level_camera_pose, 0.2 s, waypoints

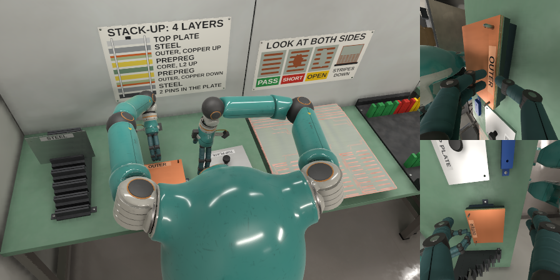R -11 930 741, -18 98 -3, 21 1 -98, 126, tips 0 -75 146, 12 74 147, -12 74 147. L -185 1034 813, 18 66 -73, -13 75 65, 14, tips 0 17 145, 12 -14 146, -12 -14 146. Base. Camera 1115, 2 75 66, 100 -3 0
R497732435482598497521501402126t500500500i500500500m500500500 L454758453518566427487575565014t500500500i500500500m500500500 B500500500

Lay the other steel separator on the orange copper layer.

L448743454514581442484559579014
